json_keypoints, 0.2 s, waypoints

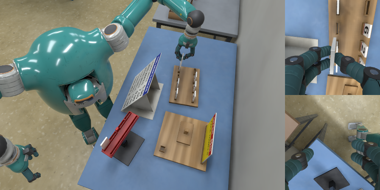R 344 -278 244, -2 1 -100, -100 4 2, 60, tips 0 -39 145, 12 38 147, -12 38 147. L 194 535 226, -4 -4 -100, 72 69 -6, 0, tips 0 9 144, 12 -7 146, -12 -7 146. Base. Camera 677 -16 959, -45 28 -85, 53 85 0
{"right": {"points": [346.1, -279.0, 364.0, 384.3, -279.9, 243.4, 304.2, -276.7, 244.7], "thumb": [0.0, -39.3, 145.1], "index": [11.5, 38.1, 146.6], "middle": [-11.5, 37.9, 146.7]}, "left": {"points": [199.2, 540.2, 345.6, 201.4, 542.2, 225.2, 187.0, 528.4, 226.4], "thumb": [0.0, 9.1, 144.2], "index": [11.5, -7.3, 146.1], "middle": [-11.5, -7.4, 146.0]}, "base": [0.0, 0.0, 0.000]}

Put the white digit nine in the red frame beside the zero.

{"right": {"points": [346.0, -279.0, 364.3, 384.6, -279.9, 243.6, 303.8, -276.7, 244.9], "thumb": [0.0, -39.6, 145.1], "index": [11.5, 38.4, 146.6], "middle": [-11.5, 38.3, 146.8]}, "left": {"points": [207.7, 517.3, 392.6, 210.0, 519.3, 272.2, 195.1, 506.0, 273.4], "thumb": [0.0, -19.4, 126.4], "index": [11.5, 15.9, 133.4], "middle": [-11.5, 15.0, 133.7]}}
